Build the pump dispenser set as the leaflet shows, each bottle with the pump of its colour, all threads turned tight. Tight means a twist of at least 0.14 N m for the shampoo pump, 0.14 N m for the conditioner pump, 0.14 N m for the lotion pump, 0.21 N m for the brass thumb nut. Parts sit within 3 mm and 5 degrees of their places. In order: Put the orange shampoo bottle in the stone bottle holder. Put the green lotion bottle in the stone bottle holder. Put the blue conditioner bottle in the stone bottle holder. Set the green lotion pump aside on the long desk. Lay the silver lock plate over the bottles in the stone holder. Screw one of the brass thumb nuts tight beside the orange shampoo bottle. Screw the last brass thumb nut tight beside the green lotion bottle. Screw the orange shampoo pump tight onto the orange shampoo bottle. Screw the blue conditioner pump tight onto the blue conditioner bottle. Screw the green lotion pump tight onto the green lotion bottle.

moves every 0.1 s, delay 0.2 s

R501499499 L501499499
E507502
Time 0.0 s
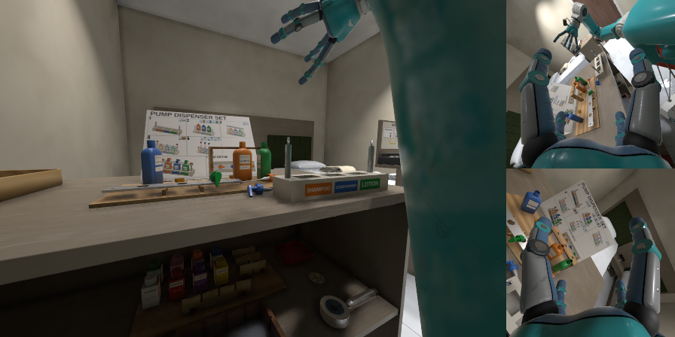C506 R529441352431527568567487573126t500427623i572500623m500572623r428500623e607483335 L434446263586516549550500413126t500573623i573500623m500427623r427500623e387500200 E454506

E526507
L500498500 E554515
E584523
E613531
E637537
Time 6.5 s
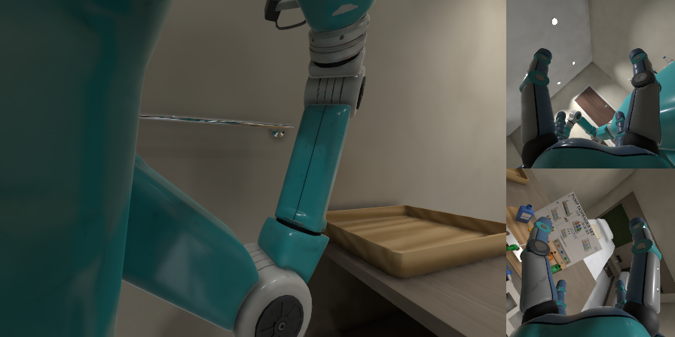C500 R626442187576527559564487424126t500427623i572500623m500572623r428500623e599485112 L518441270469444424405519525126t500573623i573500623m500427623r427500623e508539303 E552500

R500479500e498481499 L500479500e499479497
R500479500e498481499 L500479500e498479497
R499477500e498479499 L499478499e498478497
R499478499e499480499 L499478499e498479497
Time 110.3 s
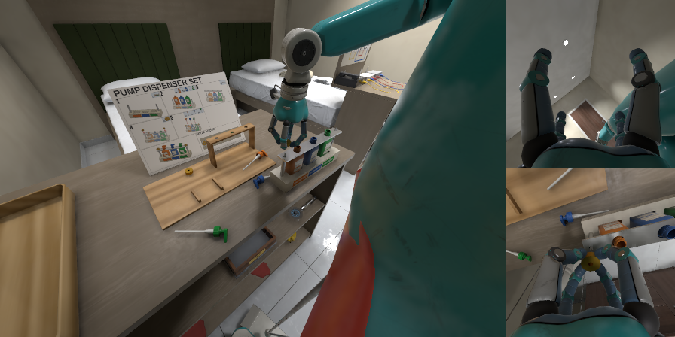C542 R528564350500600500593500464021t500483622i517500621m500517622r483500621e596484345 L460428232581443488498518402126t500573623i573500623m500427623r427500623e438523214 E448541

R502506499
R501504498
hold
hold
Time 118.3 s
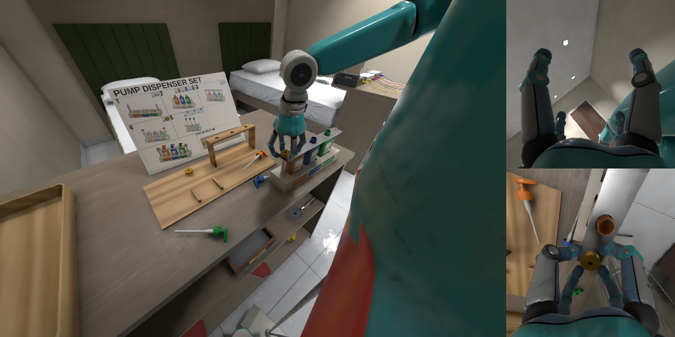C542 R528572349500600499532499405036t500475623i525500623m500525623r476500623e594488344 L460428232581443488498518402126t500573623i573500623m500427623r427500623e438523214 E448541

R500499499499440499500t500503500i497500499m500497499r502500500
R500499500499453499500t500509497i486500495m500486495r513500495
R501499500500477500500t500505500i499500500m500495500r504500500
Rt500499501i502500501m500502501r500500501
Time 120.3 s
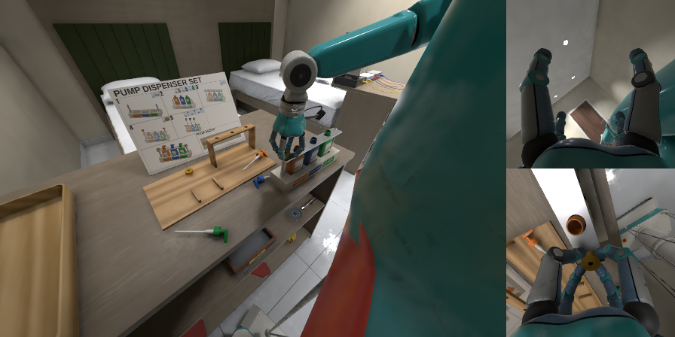C542 R528573350500600500436500423022t500482622i518500622m500517622r483500622e596493342 L460428232581443488498518402126t500573623i573500623m500427623r427500623e438523214 E448541

R501498499501560500500t500517490i477500486m500476484r524500484
R501498498501560500500t500516491i479500488m500478486r522500486
R501498498501560501500t500517490i477500486m500476485r524500485
R501498498501559501500t500519489i474500485m500474483r526500483
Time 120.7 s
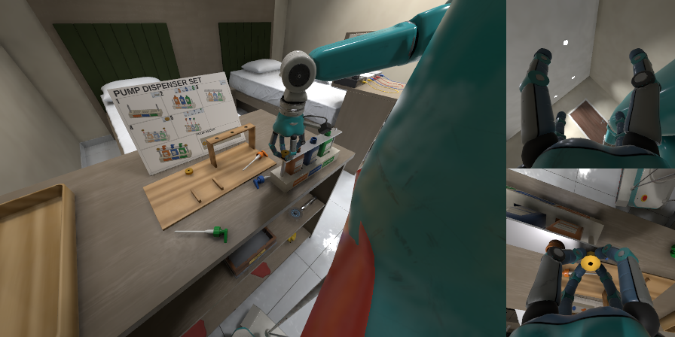C542 R528573350501600500400501490021t500482622i518500622m500517621r483500622e597497339 L460428232581443488498518402126t500573623i573500623m500427623r427500623e438523214 E448541

R501498498500559500500
R501498498500560500500e501522486
R501498498501560500500
R501498498501560500500
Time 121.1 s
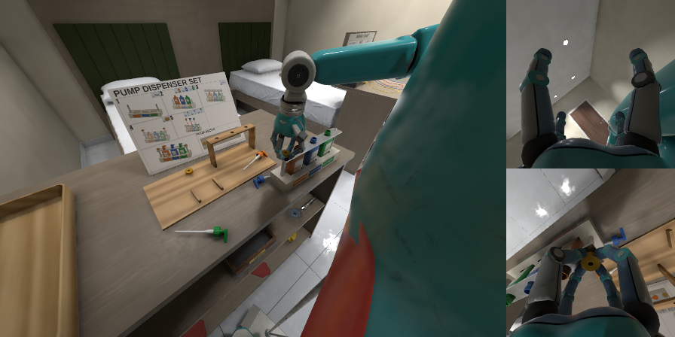C542 R529573350500600499429501571021t500483622i517500622m500517621r483500621e598504335 L460428232581443488498518402126t500573623i573500623m500427623r427500623e438523213 E448541

R500498497501560500500
R500498497501559500500
R500498497501559500500
R500498497500560500500
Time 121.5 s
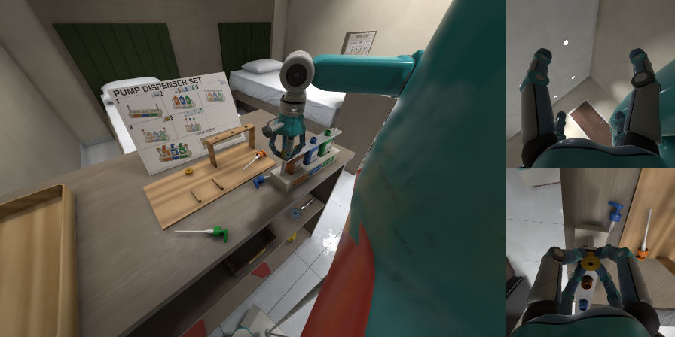C542 R529573350501600500510500599021t500483622i518500622m500517621r483500621e597514328 L460428232581443488498518402126t500573623i573500623m500427623r427500623e438523213 E448541

R500498497500560500500
R500499497501559500500
R500499497501546500500t500510495i486500493m500485492r514500492
R500498497500522500500t500501500i499500500m500500501r500500501
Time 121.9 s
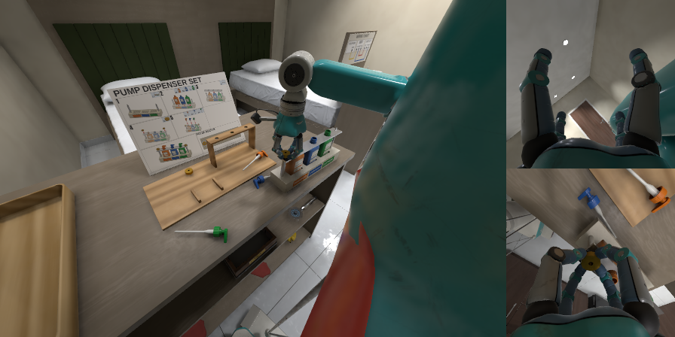C542 R529572350500600499584500555021t500483622i518500622m500517621r483500621e594524320 L460428232581443488498518402126t500573623i573500623m500427623r427500623e438523213 E448541

R500498497500505500500t500499500i501500500m500501500r498500500
R500499498500497500500t500498500i502500500m500502500r497500500
R500499498500483500500t500497499i502500499m500502499r497500499
R500499499499460500500
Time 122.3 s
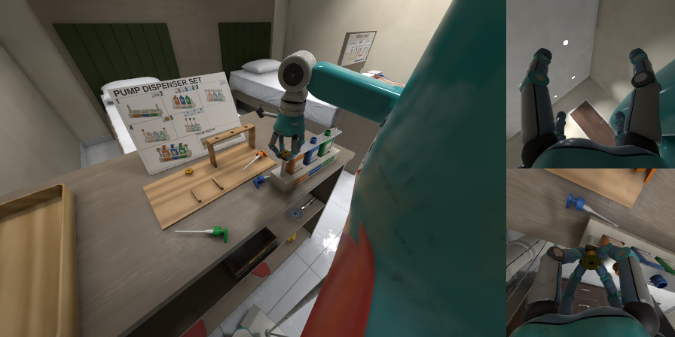C542 R529572350500600500596500527025t500481622i521500623m500519622r482500622e591529315 L460428232581443488498518402126t500573623i573500623m500427623r427500623e438523214 E448541

R500499500499445500500t500499500
R500499500499441500500e512474523
R500498500499441500500
R500498500499440500500
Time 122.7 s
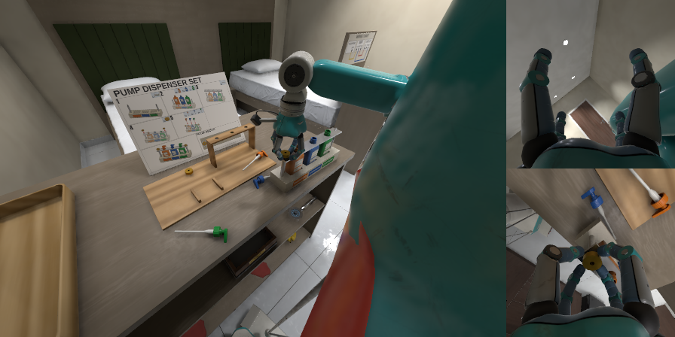C542 R529573349501600500564500577029t500478622i522500622m500521622r479500621e594524321 L460428232581443488498518402126t500573623i573500623m500427623r427500623e438523214 E448541

R500498500499440501500
R500498500499440501500
R500498500499440500500
R500499500500441500500
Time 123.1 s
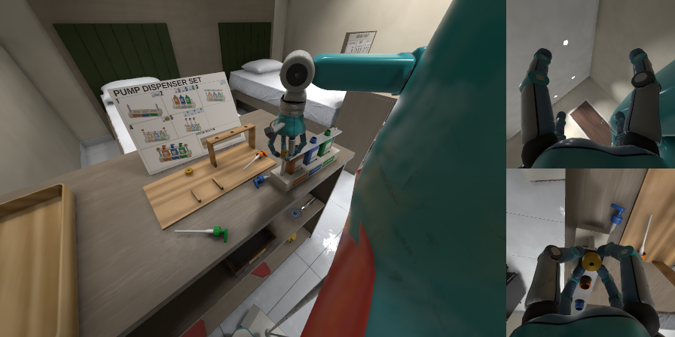C542 R529572349500600500481500598030t500479622i522500622m500522622r479500621e598513329 L460428232581443488498518402126t500573623i573500623m500427623r427500623e438523214 E448541

R501499500500440500500
R501498500499440500500i501500500m500501500r499500500
R500498500499440499500t500499501i501500501r498500501
R500499500499441500500m500501501
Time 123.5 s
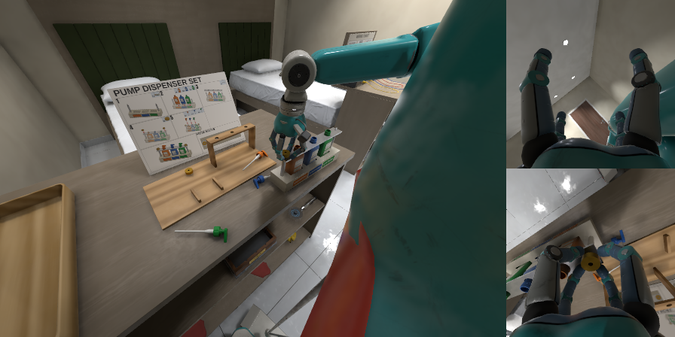C542 R529572349500600500411500547029t500479622i522500622m500521622r479500621e598504335 L460428232581443488498518402126t500573623i573500623m500427623r427500623e438523214 E448541

R500499500499441500500t500498500i501500501m500502501r498500501
R501498500499440500500t500498500i501500500m500502501r498500501
R500498500500440500500i501500500
R500499499500440500500
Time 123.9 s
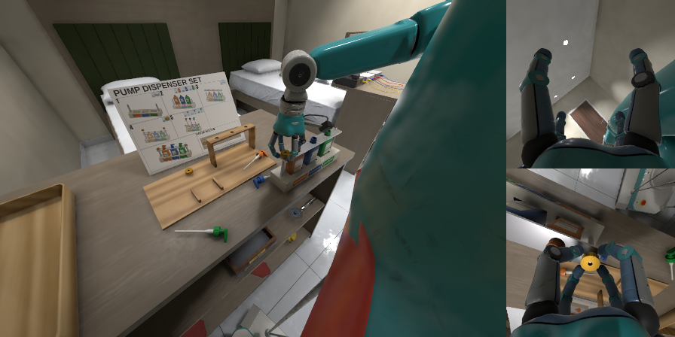C542 R528572350500600499408500462033t500477623i523500623m500523623r477500622e597496340 L460428232581443488498518402126t500573623i573500623m500427623r427500623e438523214 E448541

R500499499499440499500
R501498500499440499500m500501500
R501499500500440500500
R501499500499440500500
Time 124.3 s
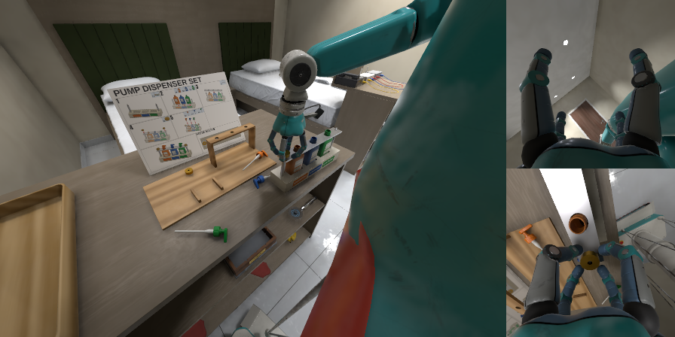C542 R528572349501600499472500404035t500476623i524500623m500524623r476500623e595491343 L460428232581443488498518402126t500573623i573500623m500427623r427500623e438523214 E448541

R500498500499440500500
R500498500500440500500
R500499499500440500500t500508500i492500500m500492500r508500500
R501499500500440499500t500503500i497500499m500497499r503500499
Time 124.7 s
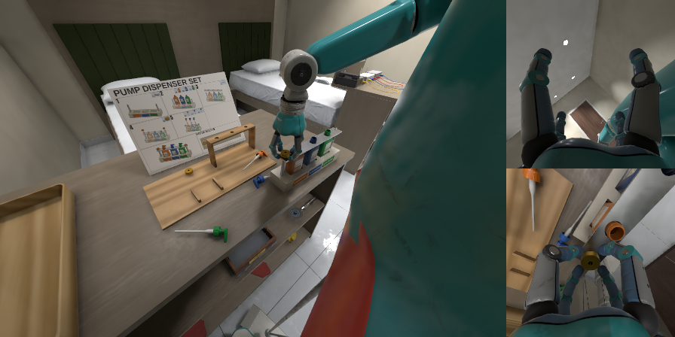C542 R528572349500600499557499418035t500476623i524500623m500525623r476500623e593486345 L460428232581443488498518402126t500573623i573500623m500427623r427500623e438523214 E448541

R501499500499454499500t500509496i486500494m500486494r514500494
R501499499499477500500t500499500i496500500m500496500r505500500
Rt500500501i501500501m500501501r499500501
Rt500508497i489500495m500490496r511500495
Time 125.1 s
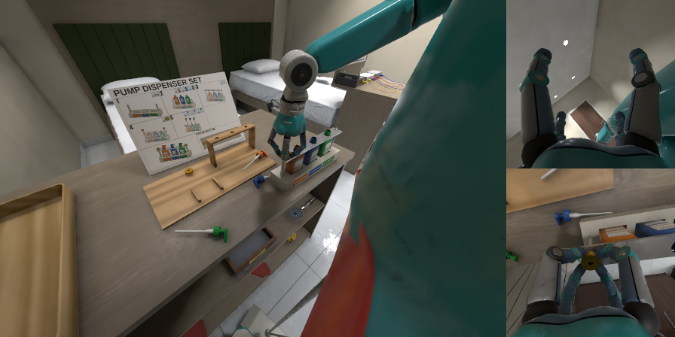C542 R529572349501600500597499477024t500481622i518500621m500518621r482500622e592483347 L460428232581443488498518402126t500573623i573500623m500427623r427500623e438523214 E448541

R500499500t500517491i477500486m500478487r523500486
Rt500521488i472500481m500473482r528500481
Rt500519489i473500483r527500483
R500498500501514500500m500475484
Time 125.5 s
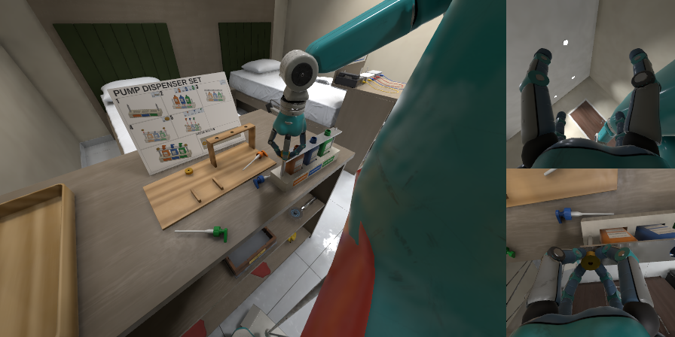C542 R529572349500600499598499479021t500482622i517500621m500517621r483500622e592483347 L460428232581443488498518402126t500573623i573500623m500427623r427500623e438523214 E448541

R500498500501537500500r526500483
R500498500501554500500
R500498500501559501500
R501498500501560501500e507510494
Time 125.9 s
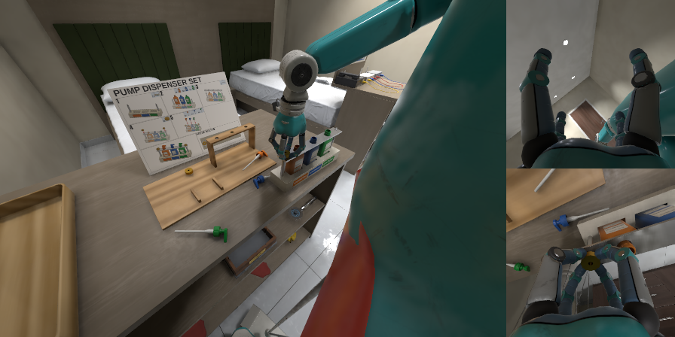C542 R529572349501600500584499446021t500483622i517500621m500517621r483500621e592484346 L460428232581443488498518402126t500573623i573500623m500427623r427500623e438523214 E448541

R501498499500560500500
R500498499500561500500
R501498499501561500500
R501498499501561500500
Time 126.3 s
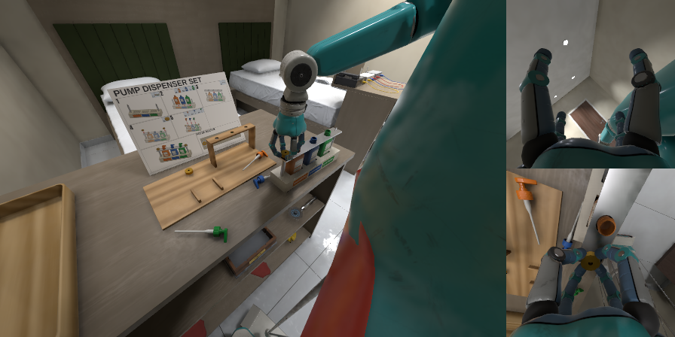C542 R529572349500600499512499401021t500483622i517500621m500517621r483500621e594488344 L460428232581443488498518402126t500573623i573500623m500427623r427500623e438523214 E448541

R501498499501561500500
R501498499501561501500
R501498499501560501500
R501498499500560500500
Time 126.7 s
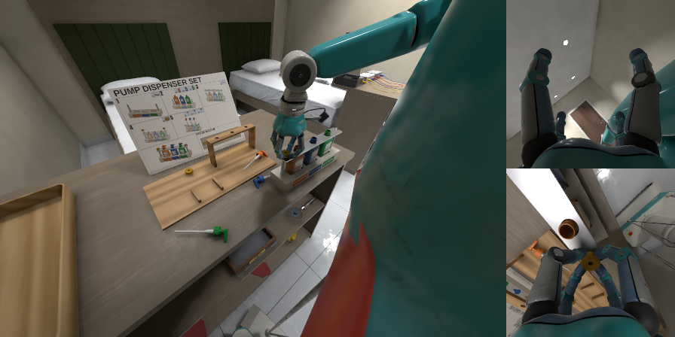C542 R529572349501600500429500429021t500483622i517500621m500517621r483500621e596492342 L460428232581443488498518402126t500573623i573500623m500427623r427500623e438523214 E448541

R501498499500560500500
R501498499501560500500e503519489
R501498498501560500500
R501498498501560500500
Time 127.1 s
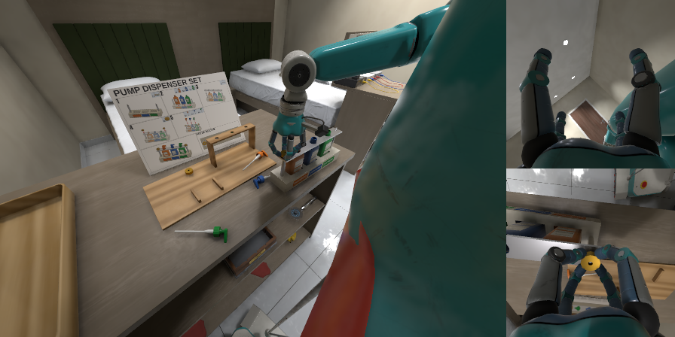C542 R529572350500600500401500510021t500483622i517500621m500517621r483500621e597498339 L460428232581443488498518402126t500573623i573500623m500427623r427500623e438523214 E448541

R501498498501560500500
R501498498501560501500
R501498498501560501500
R501498498500561500500
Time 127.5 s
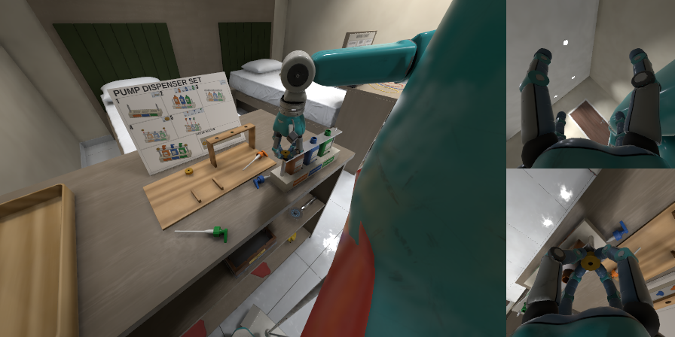C542 R529572350501600500445500584021t500483622i517500621m500517621r483500621e598506334 L460428232581443488498518402126t500573623i573500623m500427623r427500623e438523214 E448541

R501498498500560500500
R501498498501560500500
R501498497501561500500
R500498497501560500500
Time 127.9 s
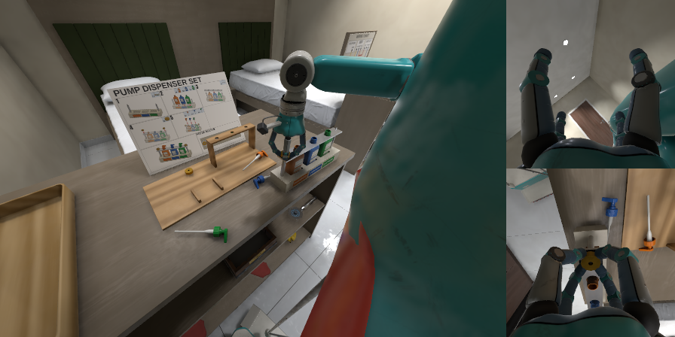C542 R529572350500600500531500595021t500483622i517500621m500517621r483500621e597516327 L460428232581443488498518402126t500573623i573500623m500427623r427500623e438523214 E448541

R500498497500560500500
R501498497500547500500t500510495i486501493m500486493r514501493
R501498497500523500500t500501500i499500500m500499500r501500500
R500498497500504499500t500499500i501500500m500501500r499500500
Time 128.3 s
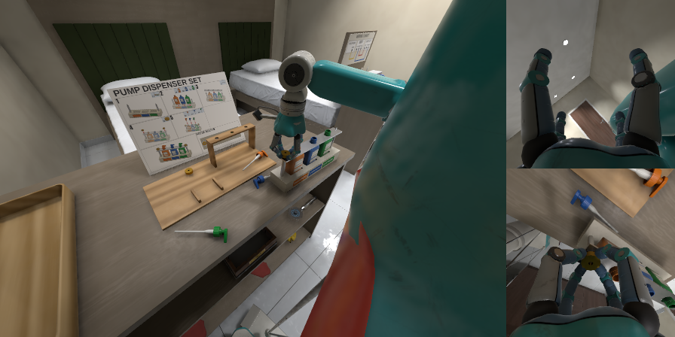C542 R529572350500600499593500537021t500483622i518500622m500517621r483500621e593526318 L460428232581443488498518402126t500573623i573500623m500427623r427500623e438523213 E448541

R500499498500497499500t500498500i502500500m500502500r497500500
R500499498500483500500t500498499i501500499m500502499
R500499499500462500500
R500499500499448500500m500501500r498500500
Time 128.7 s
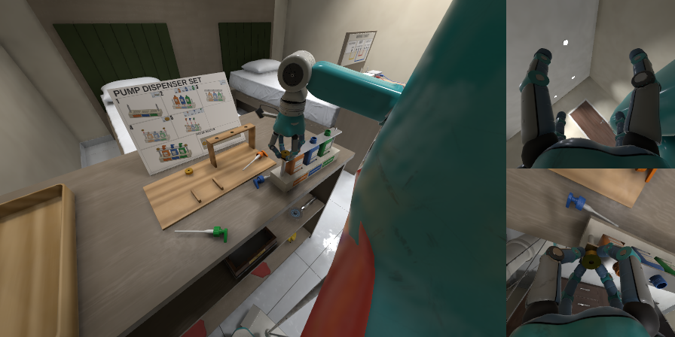C542 R529572350501600500595499530026t500480622i521500622m500520622r481500622e592529317 L460428232581443488498518402126t500573623i573500623m500427623r427500623e438523214 E448541

R500499500499444500500r499500500e511474521
R500498500499443501500
R500498500499443501500
R500498500499442500500
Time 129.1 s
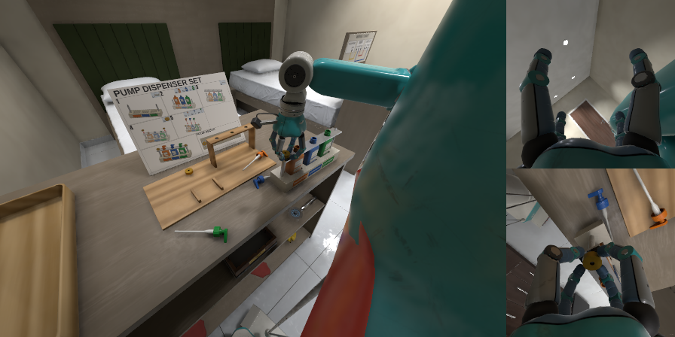C542 R529573350501600500549500587029t500479622i522500622m500521622r479500622e596521323 L460428232581443488498518402126t500573623i573500623m500427623r427500623e438523214 E448541

R500498500499442500500
R500499500499443500500
R500499500499443500500
R501498500499443500500
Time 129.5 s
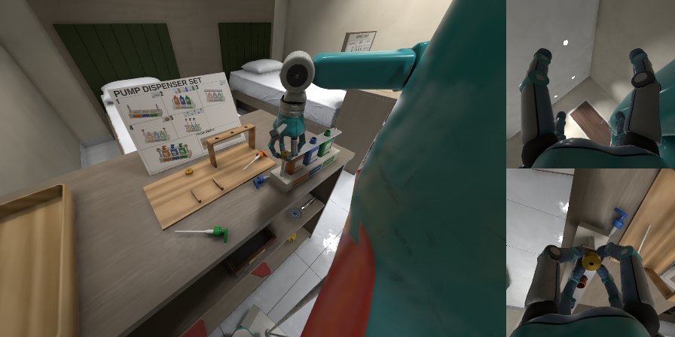C542 R529573349501600500466501594029t500479622i522500622m500522622r479500622e598511331 L460429232581443488498518402126t500573623i573500623m500427623r427500623e438523214 E448541

R500498500500443500500
R500499500500443500500t500499500r499500500
R500499500499443500500i501500500m500501500
R501498500499442500500t500498501i501500501r498500501
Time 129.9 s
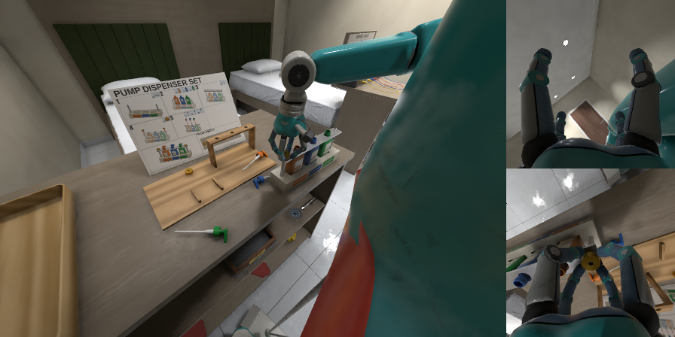C542 R528573349501600500407500538029t500479622i522500622m500521622r479500622e598502336 L460428232581443488498518402126t500573623i573500623m500427623r427500623e438523214 E448541

R500498500499442500500t500498501i502500501m500502501r498500501
R500498499499443500500t500498501i502500501m500502501r498500501
R500499500500443500500m500502501r498500501
R501499500500443500500
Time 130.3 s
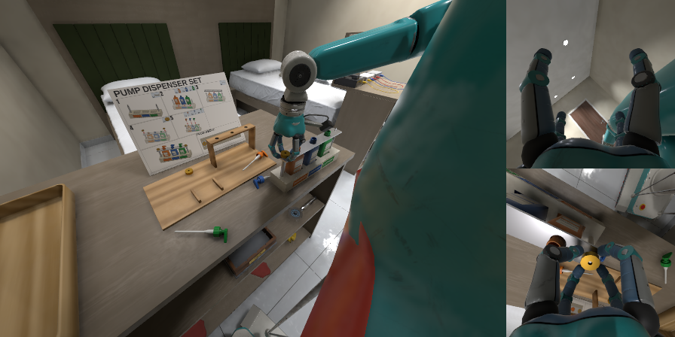C542 R528573349500600499411500455032t500477622i523500622m500523622r477500623e597495340 L460428232581443488498518402126t500573623i573500623m500427623r427500623e438523214 E448541

R501499500499443499500t500499500i501500500
R500498500499443499500m500501500r499500500
R500498500500443500500
R500499499500442500500
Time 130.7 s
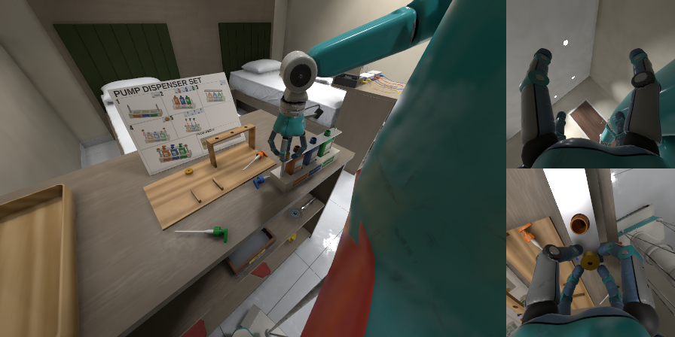C542 R528573350501600499474500403035t500476623i524500623m500524623r476500623e595490343 L460428232581443488498518402126t500573623i573500623m500427623r427500623e438523214 E448541

R501499499499443500500
R501498500499443500500t500507501i493500501m500492501r509500500
R501498500500442499500t500503500i498500500m500497500r504500499
R500499500500455500500t500509496i486500494m500486494r515500494
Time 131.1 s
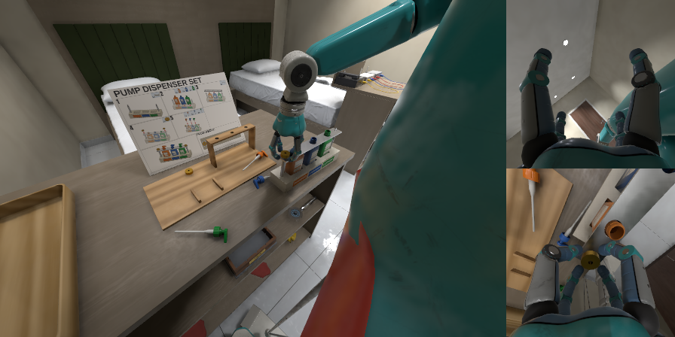C542 R529573349500600499555499417035t500476623i524500623m500524623r476500623e593486345 L460428232581443488498518402126t500573623i573500623m500427623r427500623e438523214 E448541

R500499500500479500500t500505500i494500500m500494500r506500500
R501499500500494500500t500500501i499500500m500499500r501500500
Rt500508497i488500495m500487494r513500494
Rt500516490i476500485m500475484r524500484
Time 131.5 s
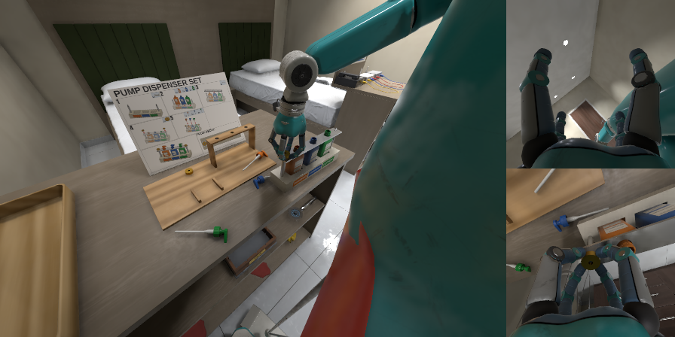C542 R528572349500600500589500455025t500481623i519500623m500519623r481500623e592484346 L460428232581443488498518402126t500573623i573500623m500427623r427500623e438523214 E448541

Rt500521487i471500481m500471480r529500480
Rt500519488m500472482
R500498500500513500500i473500483r527500482
R500498500500534500500
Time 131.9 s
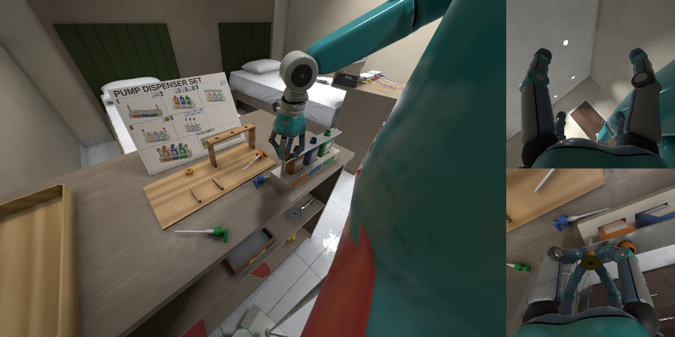C542 R529573349500600500589500455021t500482622i518500622m500517622r483500622e592484346 L460428232581443488498518402126t500573623i573500623m500427623r427500623e438523214 E448541

R500498499501549500500t500518489
R501498499501554500500e505510495
R501498499501554501500
R501498499501554501500
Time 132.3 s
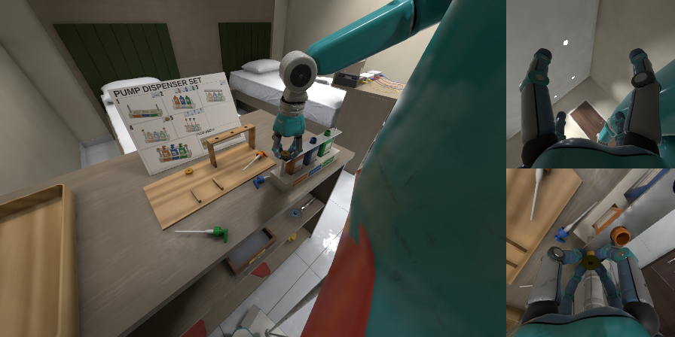C542 R528573349501600500554499416021t500483622i518500622m500517622r483500622e593486346 L460428232581443488498518402126t500573623i573500623m500427623r427500623e438523214 E448541

R501498499501555500500
R501498499500555500500
R501498499500555501500
R501498499501555500500
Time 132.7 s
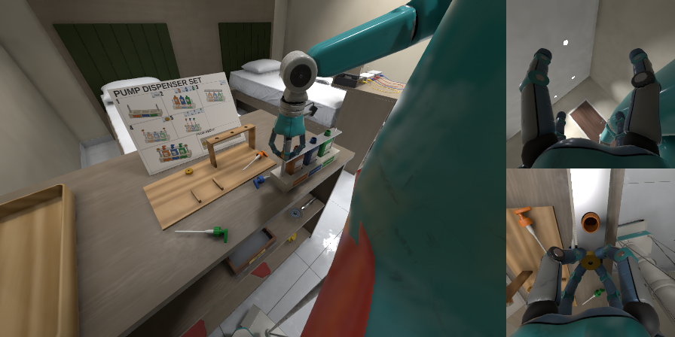C542 R529573349501600500477500403021t500482622i517500622m500517622r483500622e595490343 L460428232581443488498518402126t500573623i573500623m500427623r427500623e438523213 E448541

R501498499501555500500
R501498499501554500500
R501498499501555500500
R501498499501555500500
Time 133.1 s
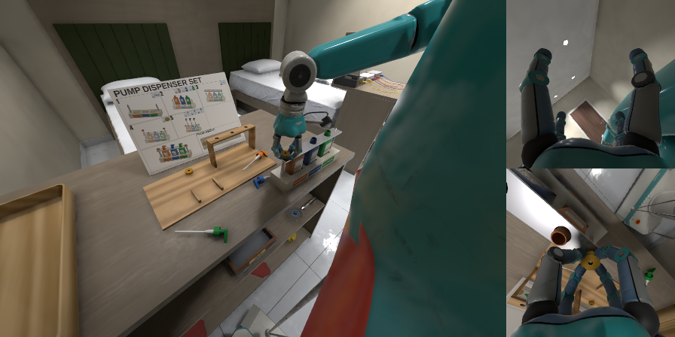C542 R529573350500600500414500449021t500483622i517500622m500517622r483500622e596494341 L460428232581443488498518402126t500573623i573500623m500427623r427500623e438523213 E448541

R501498498501554501500
R501498498500555501500
R501498498500555500500e503519489
R501498498501555500500
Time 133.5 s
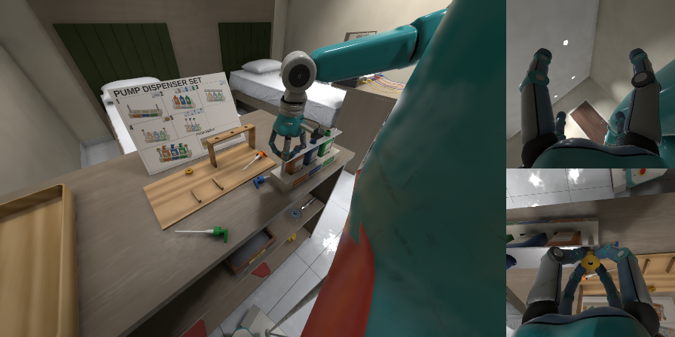C542 R529573350500600500404500527021t500483622i517500622m500517622r483500622e597499338 L460428232581443488498518402126t500573623i573500623m500427623r427500623e438523213 E448541

R501498498501543500500
R501498498500522500500
hold
hold
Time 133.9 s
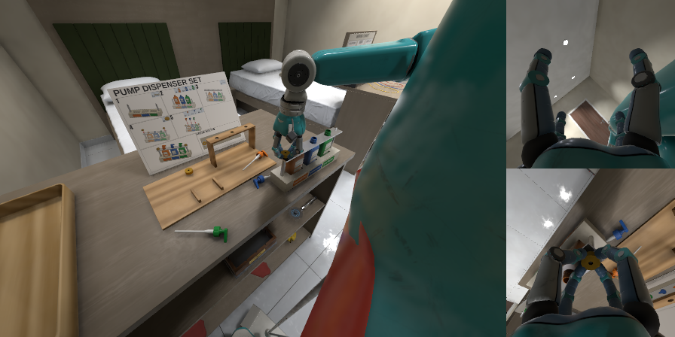C542 R529572350500600500442500581021t500483621i517500622m500517622r483500622e598506334 L460428232581443488498518402126t500573623i573500623m500427623r427500623e438523214 E448541

Rt500513493i479500488m499478487r522500487
R501499498500501500500t500505498i492500497m500492497r508500497
Rt500499500i501500500m500501500r499500500
Rt500498500i502500500m500502500r498500500
R500499499t500497500i503500500m500502500r498500500
